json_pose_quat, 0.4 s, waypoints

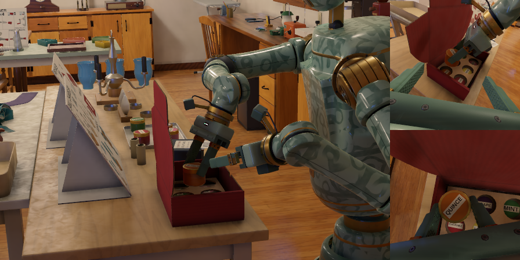R 479 176 123, 45 25 -86, 49 -87 1, 54. L 391 295 184, 55 -75 -36, -81 -59 -1, 110. Base. Camera 513 1667 630, -2 -96 -27, -100 3 -3
{"right": {"position": [0.479, 0.176, 0.123], "rotation": [0.064, -0.932, -0.245, -0.260], "gripper": 0.054}, "left": {"position": [0.391, 0.295, 0.184], "rotation": [0.253, 0.732, -0.378, 0.508], "gripper": 0.110}, "base": [0.000, 0.000, 0.000]}

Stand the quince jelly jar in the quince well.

{"right": {"position": [0.493, 0.181, 0.069], "rotation": [0.065, -0.932, -0.244, -0.259], "gripper": 0.044}, "left": {"position": [0.390, 0.294, 0.184]}}
